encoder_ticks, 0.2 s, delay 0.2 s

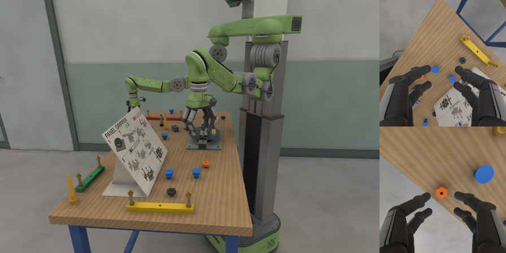R joints 34 30 34 35 138 123 3, 549 -508 83, 0 0 -100, -18 98 0, 46, tips 18 -31 146, 18 31 147, -18 31 147, -18 -31 147. L joints 17 9 89 20 106 163 -87, 537 337 261, 0 0 -100, 100 7 0, 46, tips 18 31 146, 18 -31 146, -18 -31 146, -18 31 146. Torso joints 772. Base. Camera 967 1062 572, -45 -83 -33, -88 48 -2
2431,2392,2438,2441,3616,3442,2086,46,18,-31,146,18,31,147,-18,31,147,-18,-31,147,2244,2151,3058,2281,3259,3907,1060,46,18,31,146,18,-31,146,-18,-31,146,-18,31,146,772,0,0,2048

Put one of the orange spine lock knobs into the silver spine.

2437,2413,2357,2440,3666,3353,2140,46,18,-31,146,18,31,147,-18,31,147,-18,-31,147,2244,2151,3057,2282,3259,3907,1061,46,18,31,146,18,-31,147,-18,-31,147,-18,31,147,772,0,0,2048
